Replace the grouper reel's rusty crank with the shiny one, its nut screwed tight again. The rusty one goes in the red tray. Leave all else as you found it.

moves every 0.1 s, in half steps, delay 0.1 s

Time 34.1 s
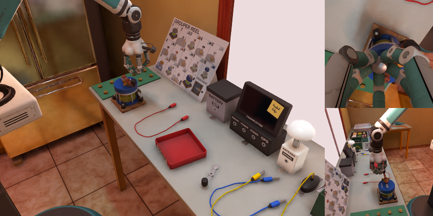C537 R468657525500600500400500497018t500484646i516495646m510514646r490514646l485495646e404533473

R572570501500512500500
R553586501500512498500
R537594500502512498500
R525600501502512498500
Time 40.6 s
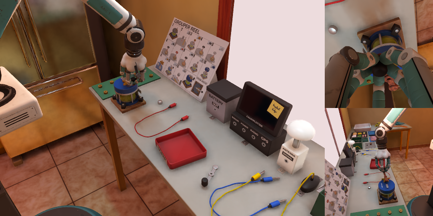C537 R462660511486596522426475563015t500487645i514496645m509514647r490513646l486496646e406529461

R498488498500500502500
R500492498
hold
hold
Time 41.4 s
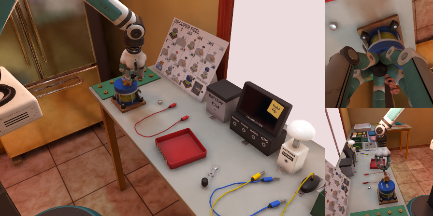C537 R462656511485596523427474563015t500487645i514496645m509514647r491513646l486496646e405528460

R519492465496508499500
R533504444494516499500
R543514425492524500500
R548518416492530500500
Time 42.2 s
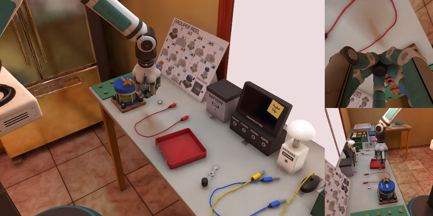C537 R478661483493598516452483586015t500486645i514496645m509514647r491513646l486496646e411529452

R549526416491534498500
R549526416491534496500
R548528416491534496500
R548530416493534495500
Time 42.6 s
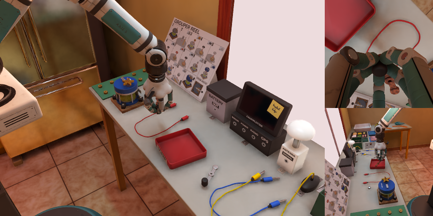C537 R490667465498599511476489596015t500486645i514496645m509514647r491513646l486496646e418534446

R548534418495534497500
R546538421495532497500
R545544423495528497500
R539552432497522497500
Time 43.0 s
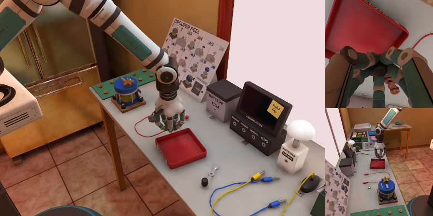C537 R501676447502600507500493600015t500486645i514496645m509514647r491513646l486496646e425541439

R529560447498516498500
R516564470
R504562491500502498500
R498544500
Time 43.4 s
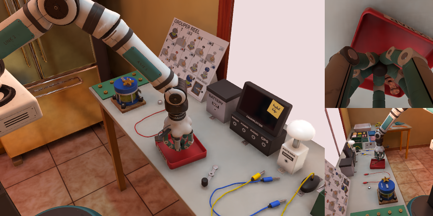C537 R507688437502600505510494599015t500486645i514496645m509514647r491513646l486496646e434552434

R496526501t500522485i467510474m479468469r522470469l534510472
R496512501t500508496i487504493m492487492r509488492l513504493
R498506500t500499500i499500500m499500500r500500501l501500500
Ri500500499m500501500r499500500l499500500
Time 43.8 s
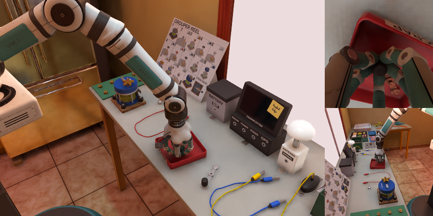C537 R507696437503600505510494599016t500485646i515495646m510514647r490514646l485496646e436557434

Rt500500499i500500499r500500499
Rt500500499i500500499m500500499r500500499l500500499
Rt500498499i502500499m501502499r499502499l498499499
Rt500493500i507498500m504506499r496505499l493497499
Rt500488501i510497500m506508499r494508499l490496500
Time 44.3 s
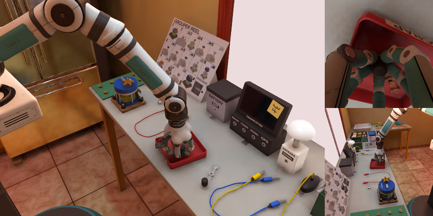C537 R507696437503600505510494599022t500483645i517495646m511516647r489516646l483495646e436557434

Rt500492501i508497501m505505500r496505500l492497500
Rt500496501i504498501l496499501
Rm501500501r500500501
hold
R498496500
R498492500
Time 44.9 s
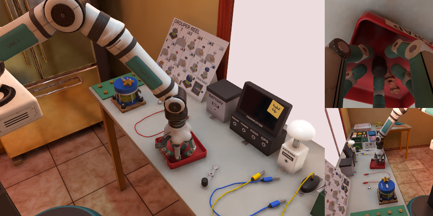C537 R507696437503600506510494599038t500473646i526492647m516522647r484522647l474492647e436557434

R498488500
R498484498
R498472498498500500500
R499454496497502503500
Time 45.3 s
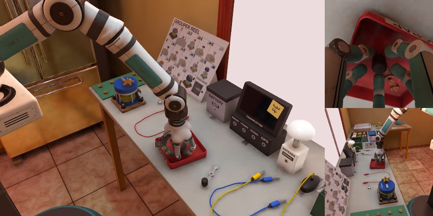C537 R507695437503600506510494599038t500473646i526492647m516522647r485521647l474492647e436556434

R508450482497504503500
R524458458497506503500
R535474435497508503500
R542488421497508503500
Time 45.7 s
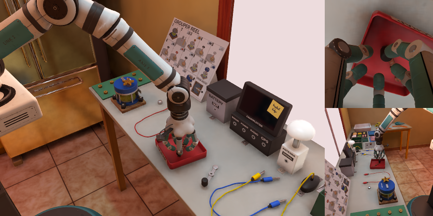C537 R509685433502600503513497599037t500473646i526492647m516522647r485521647l474492647e434553433

R548498416496510501500
R549504414496510501500
R544508419498510500500
R538510430500510500500
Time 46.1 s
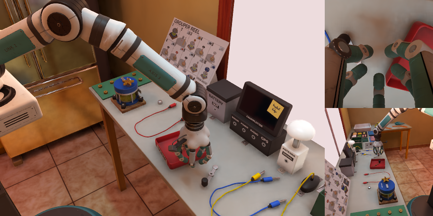C537 R520684415500600500520500598037t500473646i526492647m516522647r485521647l474492647e438562424

R528508447500508498500
R517504466498506498500
R509500484498504498500
R501498494
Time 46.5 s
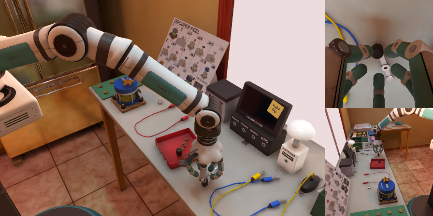C537 R527686403500600500526500597037t500473646i526492647m516522647r485521647l474492647e441571419

hold
hold
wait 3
R497498503
R495498505
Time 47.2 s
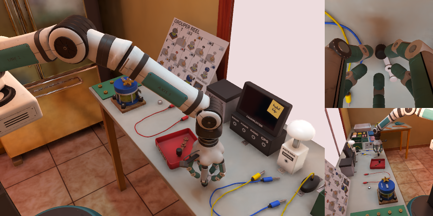C537 R527686402500600500527500596037t500473646i526492647m516522647r485521647l474492647e441572418

hold
hold
hold
R498508498
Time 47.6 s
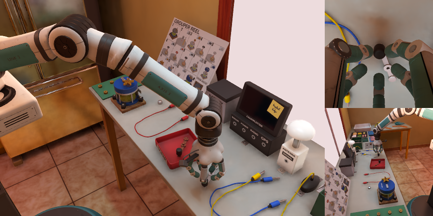C537 R527687402500600500527500596037t500473646i526492647m516522647r485521647l474492647e441571419

R498520498
R498534498
R498540500t500501500i498500500m498498500r501499500l502500500
R498532500t500504500i495501500m497495500r503496500l505501500
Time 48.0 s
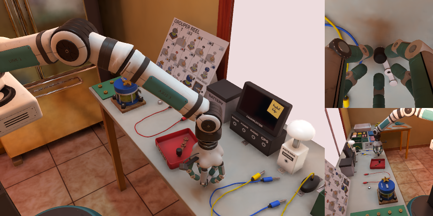C537 R527690402500600500527500596037t500473646i526492647m516522647r485521647l474492647e442575418

R498516500t500504500
R496506501t500504500i495502500m496495499r503496500l505502500
R496502501t500504500i495502500m496495499r503496500l505502500
Rt500504500i495502500m496496500r503496500l505502500
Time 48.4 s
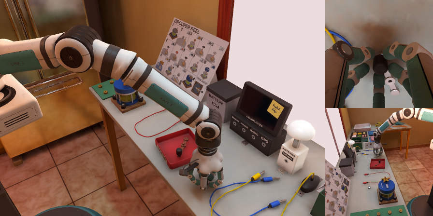C537 R527696402500600500527500596028t500477646i521493647m513517647r487518647l479493647e443578418

Rt500504500i495502500m497496500r503495500l505502500
Rt500504500i495502500m501501500r503495500l505502500
Rt500504501i497501500r503495500l501500500
R498496498t500507496i488504493m493490493r507490493l512504493
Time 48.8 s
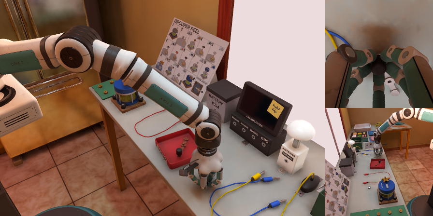C537 R527697402500600500527500596019t500482647i517494647m510514647r490514648l483495647e443578418

R498486498t500519487i471509478m482475480r518476478l529509479
R497472503t500528477i460513463m476466466r524467462l539512464
R487450515502498500500t500528479m477468468r524467464
R476436532502496500500l538512465
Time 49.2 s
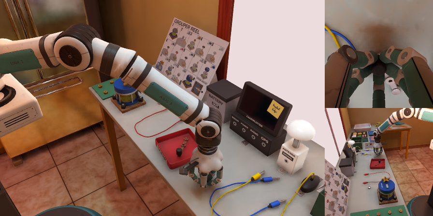C537 R527695402500600500527500596015t500484646i515495646m509512645r491512647l485495646e442576418

R465432555500490500500t500530477i459514459m475466463r525465459l541513460
R454438573500484500500t500530476i458514458m475466461r525465457
R450446582500478500500
R447452585500474500500r525465458
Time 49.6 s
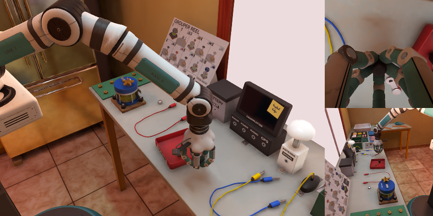C537 R520681413501600500520500598014t500484645i515495646m509512645r492512646l486496646e437559424

R445458585500474502500
R445460587502472502500
R445462587502470500500
R445464587500470500500
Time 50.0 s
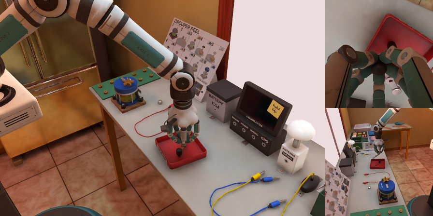C537 R509672432500600500499500600014t500485645i515495646m509512645r492512646l486496646e429545433

R443466588500472500500
R444468590502472500500
R444468590502472502500
R444470590500472502500
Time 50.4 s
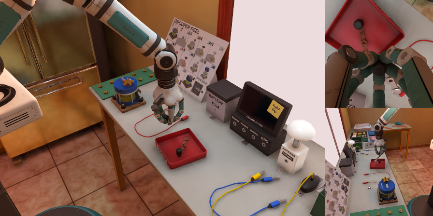C537 R497665452501600500477500597014t500485645i515495646m509512645r492512646l486496646e419535442

R444470590500470500500
R443470588502470500500
R443472588502472500500
R444474590500472500500m475466462r525464457l541512460
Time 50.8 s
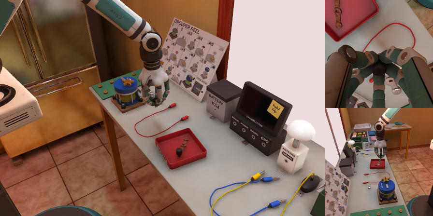C537 R485658472501600501456500590014t500485645i515495646m509512645r492512646l486496646e410529450

R445474589500470502500
R443476588502472502500
R443478588502474500500
R445482587500476500500
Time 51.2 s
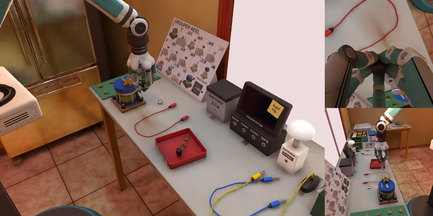C537 R473653492501600501438500578014t500484645i515495646m509512645r491512646l486495646e402525456

R450490580500482502500
R457500568502486502500
R474510542
R487514517502498500500
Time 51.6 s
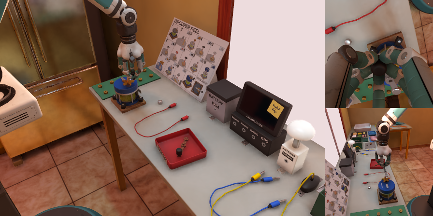C537 R463651508501600500428500569014t500484645i515495646m509512645r491512646l486495646e397524463

R497510503
hold
hold
hold
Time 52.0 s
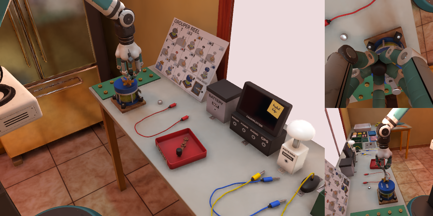C537 R460654513501600501426500567014t500484645i515495646m509512645r491512646l486495646e398525465

hold
hold
R501498494
hold
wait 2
